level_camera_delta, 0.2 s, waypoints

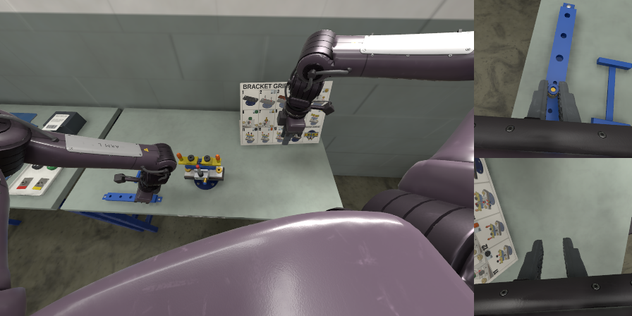R 175 445 372, 0 100 0, -4 0 -100, 25. L -390 616 221, -62 78 -4, -7 -1 100, 13. Base. Camera 677, 0 84 54, 100 0 0

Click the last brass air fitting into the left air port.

R500500500 L531490496503479480487 B500500500
